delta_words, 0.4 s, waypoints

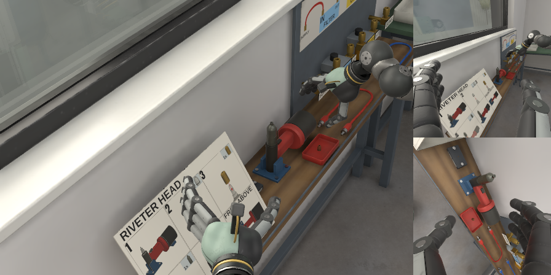R 240 861 1183, -47 82 34, -40 -54 74, 89, tips 0 -54 145, 23 53 147, 0 53 147, -23 53 146. L -9 643 634, 1 7 100, 98 21 -2, 126, tips 0 76 145, 23 -74 147, 0 -74 147, -23 -74 147. Base. Camera 1127, -5 62 78, 100 8 0

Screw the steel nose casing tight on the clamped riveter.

done
